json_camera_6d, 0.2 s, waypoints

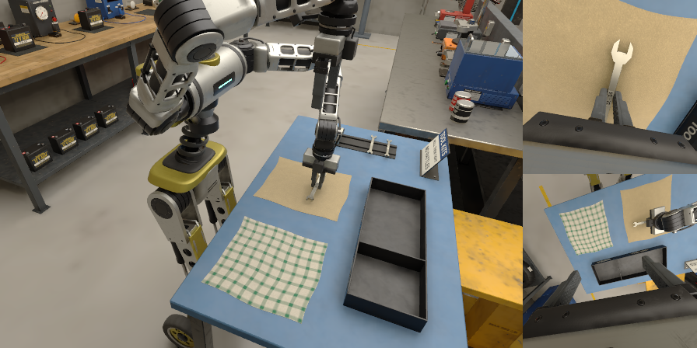R 135 -174 703, -4 80 60, 40 -53 74, 110. L 190 35 1136, -4 80 60, 92 27 -30, 13. Base. Camera 719, 4 -80 -60
{"right": {"position": [0.135, -0.174, 0.703], "rotation": [-0.914, -0.270, 0.303, 0.403, -0.533, 0.744], "gripper": 0.110}, "left": {"position": [0.190, 0.035, 1.136], "rotation": [0.402, -0.539, 0.741, 0.915, 0.269, -0.300], "gripper": 0.013}, "base": [0.000, 0.000, 0.000]}

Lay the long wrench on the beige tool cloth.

{"right": {"position": [0.135, -0.174, 0.703], "rotation": [-0.914, -0.270, 0.302, 0.403, -0.533, 0.744], "gripper": 0.110}, "left": {"position": [0.190, 0.041, 1.140], "rotation": [0.398, -0.539, 0.742, 0.917, 0.266, -0.298], "gripper": 0.000}, "base": [0.000, 0.000, 0.000]}
